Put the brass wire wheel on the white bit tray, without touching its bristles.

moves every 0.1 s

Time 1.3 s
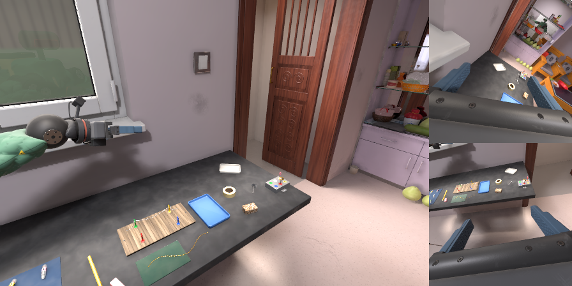C525 R607564324444547568576497565110e673635214 L432564416566525570575474439110e316588287

R501499499500500500460 L500498498
R499502504500500500460
R496506513500500500460
R494512525501500501460
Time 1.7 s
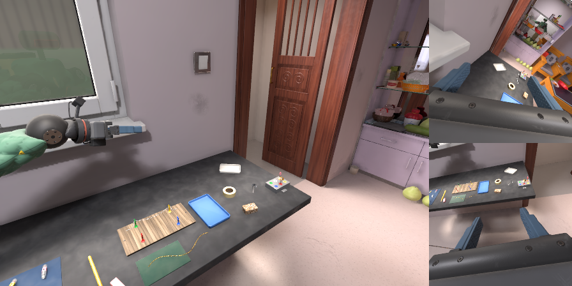C525 R605567329444547568576497565061e673635216 L432564416566526570575474439110e316588287

R492516534501500501460
R490520540501501501477
R488521544502501502500e485517531
R488523546e481521534
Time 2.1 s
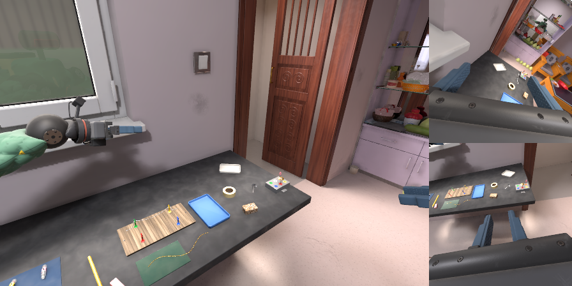C525 R601576347443544569576498565030e670639226 L432564416566526570575474439110e316588287

R488523546502501502500
R488523545502501502500
R487524546502501502500
R488523546502501502500 L501498499
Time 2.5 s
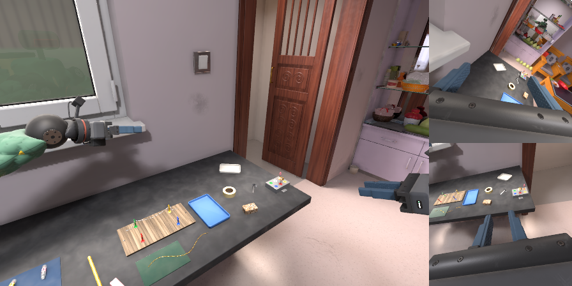C525 R595586368442541570577499564030e661647239 L432564415566526570575474439110e316588287

R488524546502501502500
R489524545502501502500e473518530 L501498498
R488525546503501502500
R488525546503501502500
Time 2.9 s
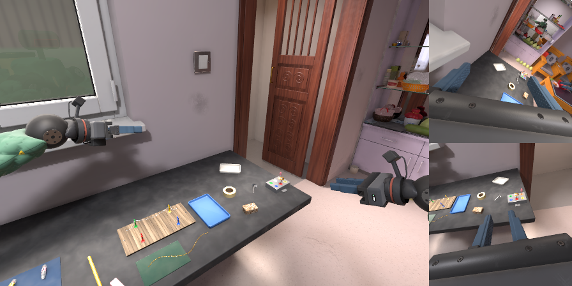C525 R590598388441537572577499564030e651654252 L433564415566526570575474439110e316588287

R488525545502501502500
R488526545502501502500
R489526544502501502500
R488528544
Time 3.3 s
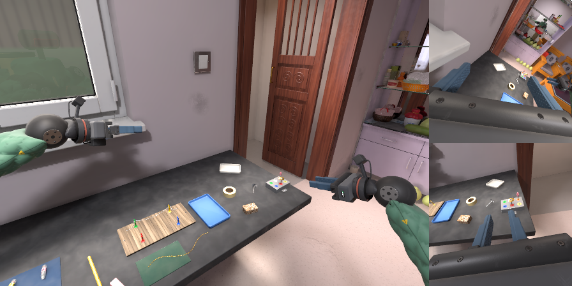C525 R584609407441534573577500563030e641658262 L433564415566526570575474439110e316588286

R488528543501501501500e471509526
R489527539502501501500
R490525532501501501500
R494520524501501501500
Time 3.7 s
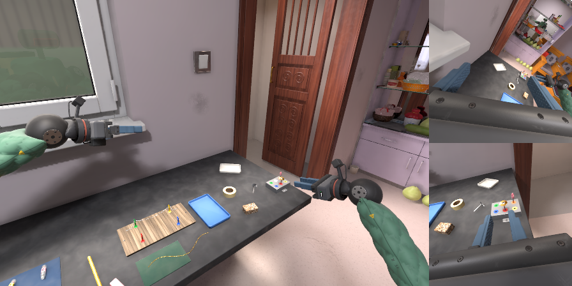C525 R580621423441532574578500563030e631661271 L433564415566526570575474439110e317588286

R496516518
R497510510
R499503503
hold
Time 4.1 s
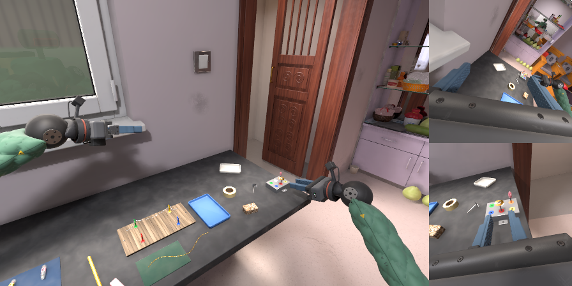C525 R578625427441532574578500562030e628661274 L433564415566525570575474439110e317588286

hold
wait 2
R502497499
R502497498
hold
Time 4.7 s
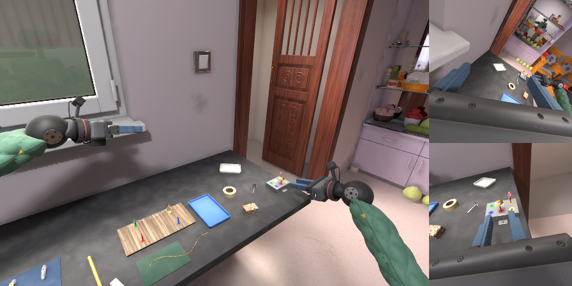C525 R579625427441532574578500562030e628661273 L433564415567526570575474439110e317588286

hold
R501498499
hold
R498500502501500501500
R493504507503500503500
R489507512505500504500
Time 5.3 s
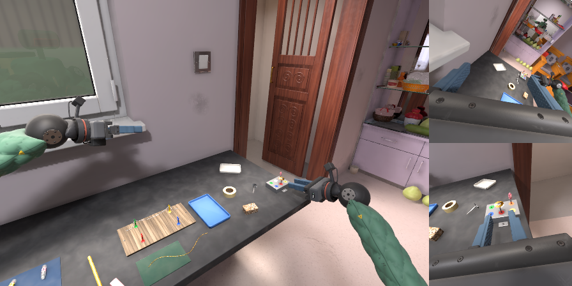C525 R577626429440528575578500562030e626662274 L433564415566525570575474439110e317588286

R488507514506500505500
R489507513506500505500
R490506511504500504500
R492505509502500502500
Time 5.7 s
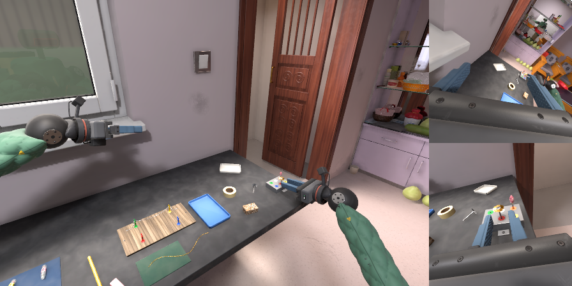C525 R572630435438519576578500563030e619666276 L433564415566526570575474439110e317588286

R493503508
R494502506
R496500505
R498499503
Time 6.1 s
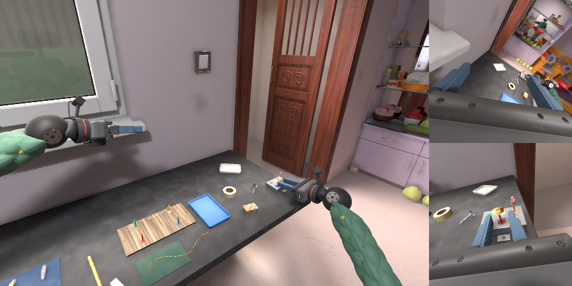C525 R570631438438519577578501563030e616665278 L433564415566525570575474439110e317588286

hold
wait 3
R500498499501500500470
Re494502503
hold
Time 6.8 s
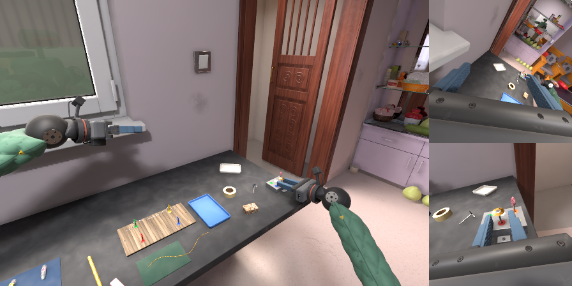C525 R569631438439518577578500563030e615666279 L433564415566525570575474439110e317588286

hold
hold
hold
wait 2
R500492499
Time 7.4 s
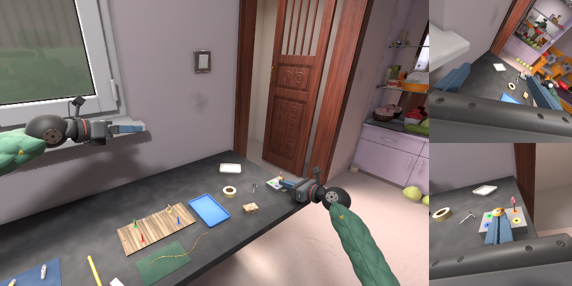C525 R569631438438518577578500563002e615666279 L433564415566525570575474439110e317588286

R500484499
R500477498499500499500
R499472499497499497500
R492472505494497492500
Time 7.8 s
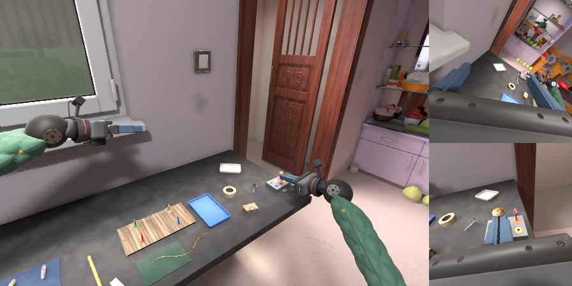C525 R569622438439521576578500563002e618662282 L433564415566525570575474439110e317588286

R484475512492496488500
R478484515491496486500
R477491516490496486500e496466540
R477495516490496485500e492465540 L500498498
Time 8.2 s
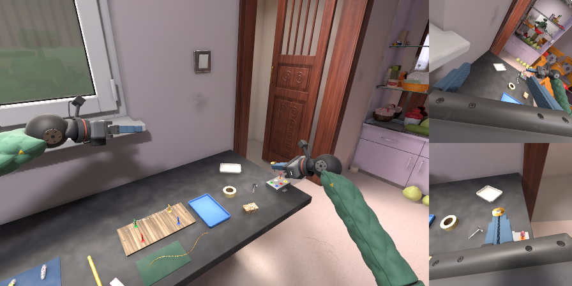C525 R560616445440542568573494568002e620648297 L433564415566526570575474439110e317588286

R478497515490495485500e491465538
R479499514490495485500
R480501514490496485500 L501498498
R481501513490496485500
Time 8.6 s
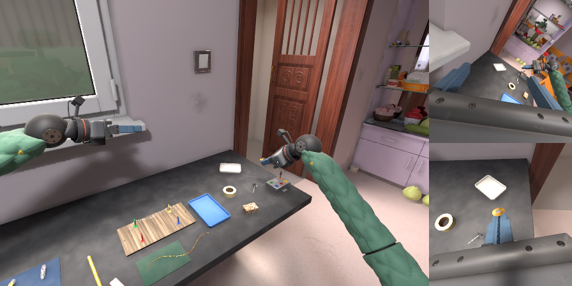C525 R551616452448564556566489574002e617633312 L433564415566526570575474439110e317588286

R481501513490495485500
R482502513490495485500
R481503513490496485500
R483504512490496485500
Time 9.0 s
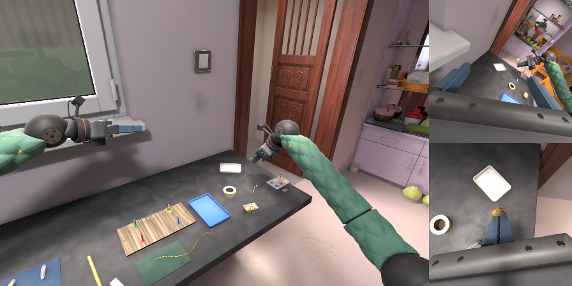C525 R543618458461582542558487580002e610617325 L433564415566526570575474439110e317588286

R482505513490496485500
R481505513491496485500
R480506514491495485500
R480508515490495485500
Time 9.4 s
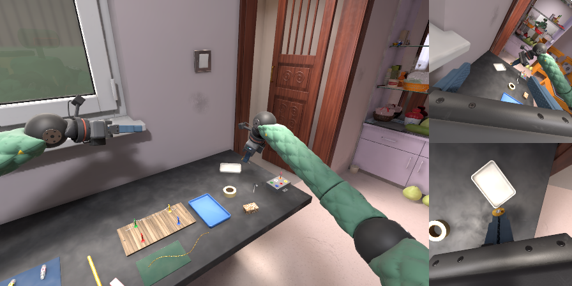C525 R534621464478594527549487586002e595601337 L433564414566526570575474439110e317588286

R479510515490496485500
R481512514492497487500
R482512512494497489500
R487511509496498492500
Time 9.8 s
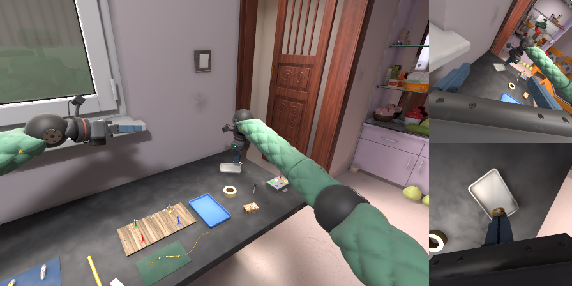C525 R526627471496599512542491590002e571585345 L433564414566526570575474439110e317588285

R491509505498498494500
R497505501499499497500
R499500498
L502498498
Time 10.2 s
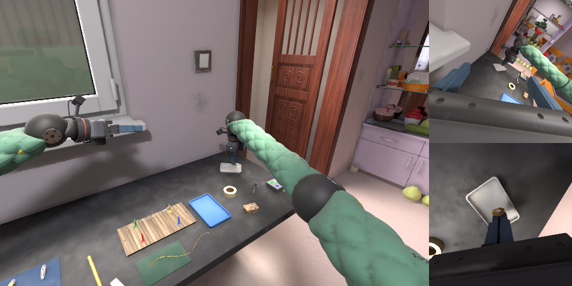C525 R524630473501600510540491591002e561580346 L433564414566525570575474439110e318588285

hold
R499499496
R498504496500500501500
R497510495499500501500 L500498498
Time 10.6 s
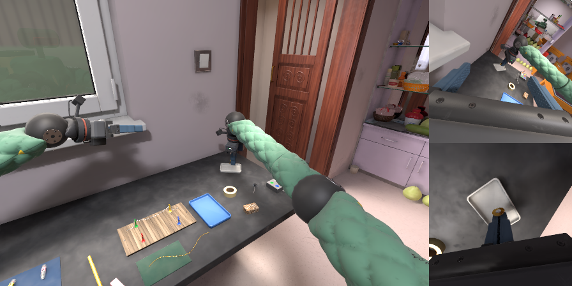C525 R523631473501600510540491591002e561581346 L434564414566525570575474439110e317588286

R498511495499499501500
R500509495499499501500
R501506496
R501503496
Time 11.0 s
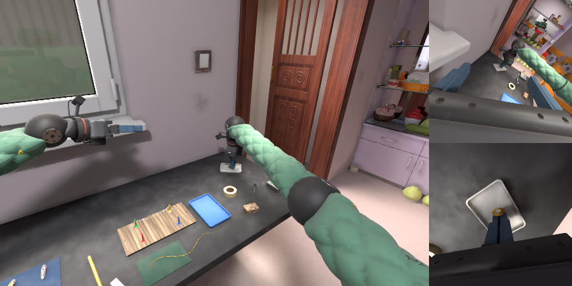C525 R522636473499600508539493592002e558582346 L433564414566526570575474439110e317588285

R501501496500500500500 L501498498
hold
R501499495 L501498499
hold
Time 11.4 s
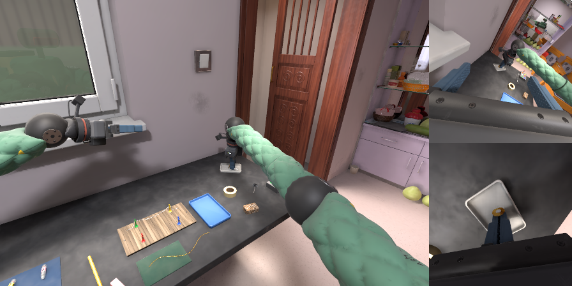C525 R522637473500600508539493592002e557582346 L433564414566525570575474439110e317588286

hold
R502497495
hold
hold
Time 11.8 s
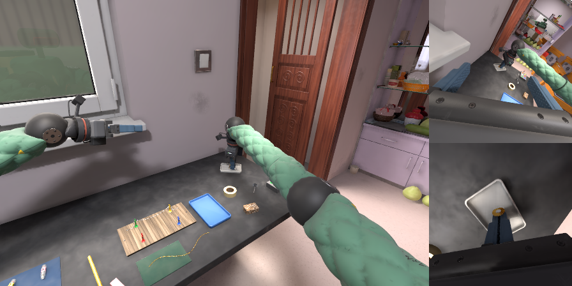C525 R523637473500600508539493592002e558582346 L433564414566526570575474439110e317588286

hold
R501497496501500500525
hold
R501498496
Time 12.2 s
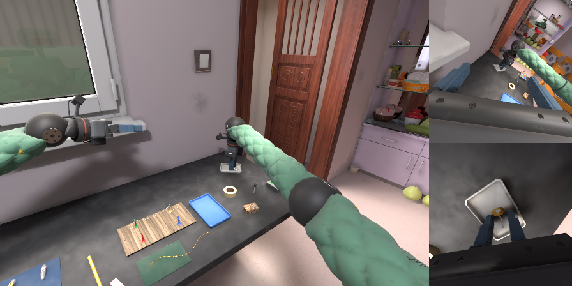C525 R523637473500600508539492592027e559582346 L433564414566525570575474439110e317588286

hold
R501497496
R502491495500500501500
R503483494500501502500
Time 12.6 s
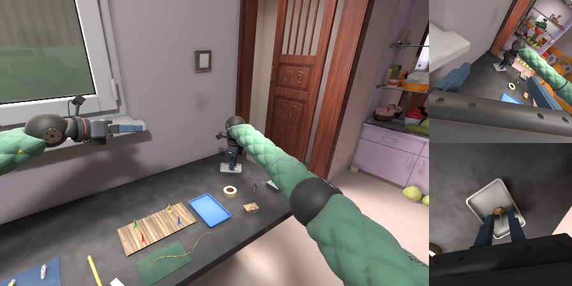C525 R523635472499600508540493592027e560582346 L433564414566525570575474439110e318588285

R503477493502504505500
R502473491504508509540
R503474489505510512540
R502477488505510513540
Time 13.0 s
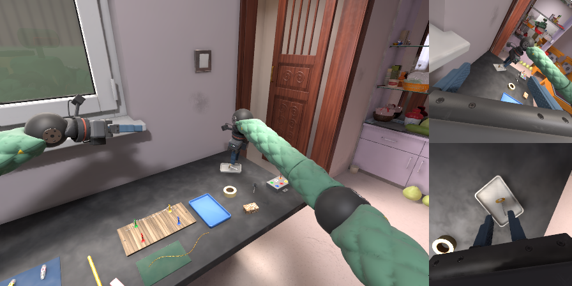C525 R524625469487598515551493586039e575588344 L433564414566525570575474439110e317588286

R501480488505510512540
R501480488506510513525
R502480486506510513500
R503481484505510512500e518525489
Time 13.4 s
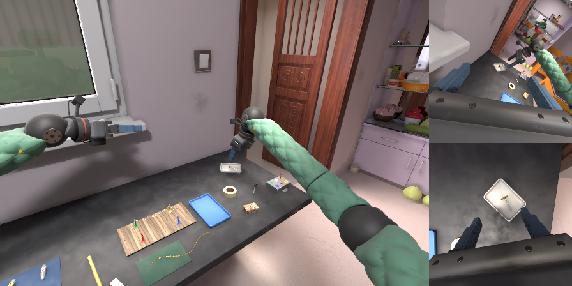C525 R524616464473593527564497576075e589598339 L433564414567525570575474439110e317588286

R503481484504508510500e512522490
R503484486503506508500
R502489490502504505500
R501496495501501502500
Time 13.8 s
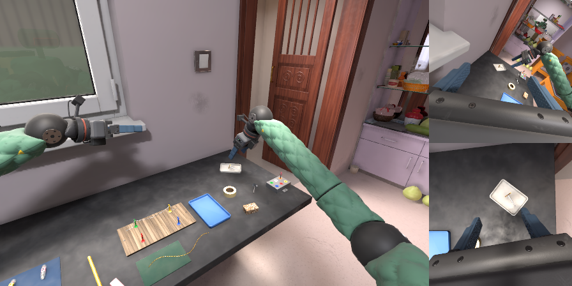C525 R525611459467588533570500571075e596606335 L433564414567525570575474439110e317588286

hold
hold
hold
hold
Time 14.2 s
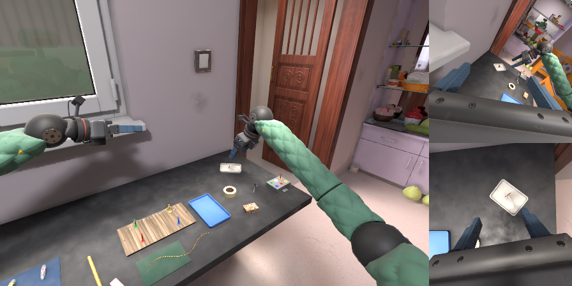C525 R525611459467588533570500571075e596606335 L433564414566525570575474439110e317588286

hold
hold
hold
hold
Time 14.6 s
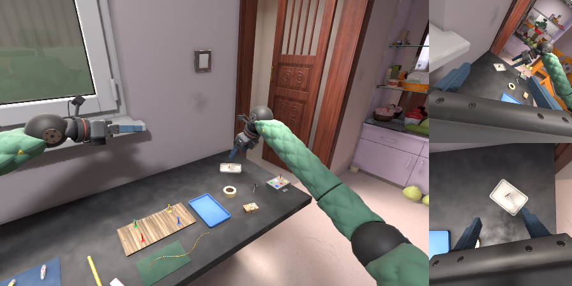C525 R525611459467588533570500571075e596606335 L433564414566525570575474439110e317588286

done
